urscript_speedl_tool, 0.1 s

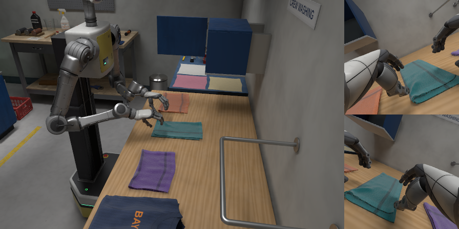R -90 855 1350, 50 83 23, 86 -50 -9, 59, tips 12 13 134, 25 88 135, 6 89 136, -12 89 131. L -66 856 1506, 42 83 -36, -85 50 17, 60, tips 12 -13 134, 25 -88 135, 7 -89 136, -11 -89 131. Base. Camera 1749, 0 51 86, 100 -1 0

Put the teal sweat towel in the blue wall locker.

speedl(in_tool([-0.021, 0.123, -0.028, 0.53, 0.00, 0.11]), a=5) # right
rq_move(110) # right
set_thumb([0.000, 0.000, 0.000]) # right
set_index([0.000, 0.000, 0.000]) # right
set_middle([0.000, 0.000, 0.000]) # right
set_ring([0.000, 0.000, 0.000]) # right
speedl(in_tool([-0.003, -0.126, -0.025, -0.53, -0.02, -0.14]), a=5) # left
rq_move(109) # left
set_thumb([0.000, 0.000, 0.000]) # left
set_index([0.000, 0.000, 0.000]) # left
set_middle([0.000, 0.000, 0.000]) # left
set_ring([0.000, 0.000, 0.000]) # left
set_base([0.000, 0.000, 0.00])
